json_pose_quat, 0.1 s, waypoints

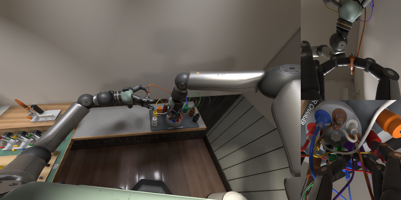R 603 -121 950, 35 -7 -94, 47 88 11, 3, tips 0 -9 147, 23 49 149, 0 12 148, -23 50 148. L 537 45 1146, 24 -97 4, 97 24 4, 4, tips 0 14 128, 23 -88 141, 0 -8 129, -23 -78 145. Base. Camera 134 7 1512, 69 6 -72, 8 -100 0
{"right": {"position": [0.603, -0.121, 0.950], "rotation": [0.179, 0.249, 0.952, 0.012], "gripper": 0.003, "thumb": [0.000, -0.009, 0.147], "index": [0.023, 0.049, 0.149], "middle": [0.000, 0.012, 0.148], "ring": [-0.023, 0.050, 0.148]}, "left": {"position": [0.537, 0.045, 1.146], "rotation": [0.576, 0.439, 0.536, -0.434], "gripper": 0.004, "thumb": [0.000, 0.014, 0.128], "index": [0.023, -0.088, 0.141], "middle": [0.000, -0.008, 0.129], "ring": [-0.023, -0.078, 0.145]}, "base": [0.000, 0.000, 0.000]}

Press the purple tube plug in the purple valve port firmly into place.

{"right": {"position": [0.603, -0.120, 0.948], "rotation": [0.179, 0.251, 0.951, 0.016], "gripper": 0.000, "thumb": [0.000, -0.006, 0.143], "index": [0.023, 0.043, 0.149], "middle": [0.000, 0.008, 0.146], "ring": [-0.023, 0.049, 0.147]}, "left": {"position": [0.537, 0.046, 1.146], "gripper": 0.000, "thumb": [0.000, -0.001, 0.119], "index": [0.023, -0.089, 0.140], "middle": [0.000, 0.018, 0.106]}, "base": [0.000, 0.001, 0.001]}
